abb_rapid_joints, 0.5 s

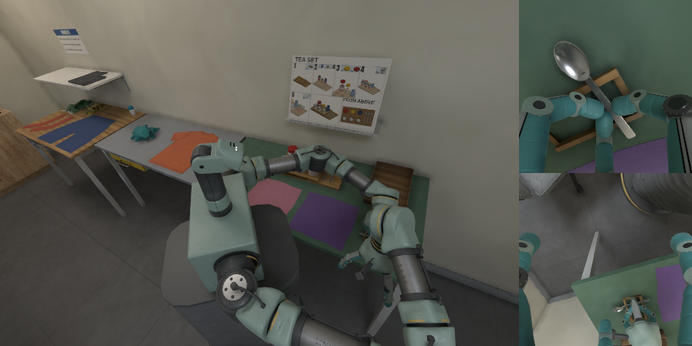R joints 97 43 -75 119 -124 132 120, 410 -192 197, 0 0 -100, 0 100 0, 142, tips 0 -82 147, 71 41 147, -71 41 147. L joints 88 8 -101 69 -116 94 -99, 568 14 7, 0 0 -100, -67 -75 0, 6, tips 0 15 132, 9 -6 131, -5 -4 132. Torso joints 271. Base. Camera 120 -455 892, 5 75 -66, 98 -18 -13
T_ROB_R: MoveAbsJ [96.8,43.5,-74.8,119.3,-124.1,132.1,119.9], vmax, fine, tool0;
T_ROB_R: g_MoveTo 142.1;
T_ROB_R: Set_thumb [0.0,-81.8,146.7];
T_ROB_R: Set_index [70.7,40.8,146.7];
T_ROB_R: Set_middle [-70.7,40.8,146.7];
T_ROB_L: MoveAbsJ [88.0,8.3,-100.6,69.5,-116.5,94.2,-98.9], vmax, fine, tool0;
T_ROB_L: g_MoveTo 5.6;
T_ROB_L: Set_thumb [0.0,15.2,132.4];
T_ROB_L: Set_index [8.7,-5.7,131.3];
T_ROB_L: Set_middle [-5.1,-4.5,131.7];
Set_torso [271.1];
Set_base [0.0,0.0,0.0];

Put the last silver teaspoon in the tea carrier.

T_ROB_L: MoveAbsJ [89.0,8.4,-100.5,70.0,-116.0,95.0,-99.0], vmax, fine, tool0;
T_ROB_L: g_MoveTo 0.0;
T_ROB_L: Set_thumb [0.0,10.9,130.6];
T_ROB_L: Set_index [6.2,-3.6,129.3];
T_ROB_L: Set_middle [-2.8,-1.5,129.2];
